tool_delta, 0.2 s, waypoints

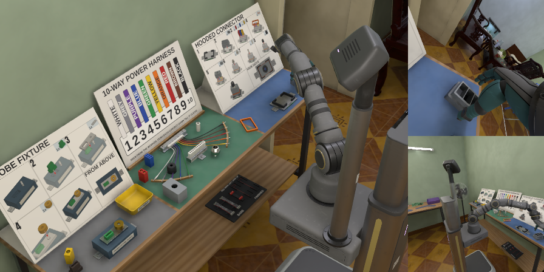R 366 1319 1960, 0 100 1, 86 0 52, 74, tips 13 -4 104, 18 82 105, 3 83 105. Base. Camera 1372, -1 64 77, 100 2 0

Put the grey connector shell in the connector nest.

R500500528500500500490t500506500i500495500m500495500 B500500500
